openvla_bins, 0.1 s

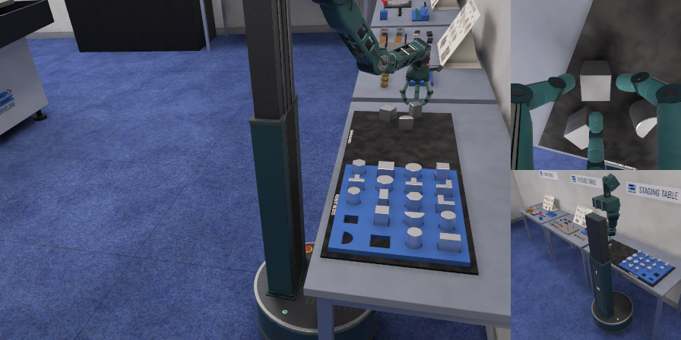R 658 -289 1918, 10 85 51, -34 51 -79, 55, tips 0 -36 153, 31 18 152, -31 18 153. Base. Camera 1708, -10 -85 -51

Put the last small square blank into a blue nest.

129 132 131 128 128 128 94 128 128 128 128 128 128 128 128 128 128 128 128
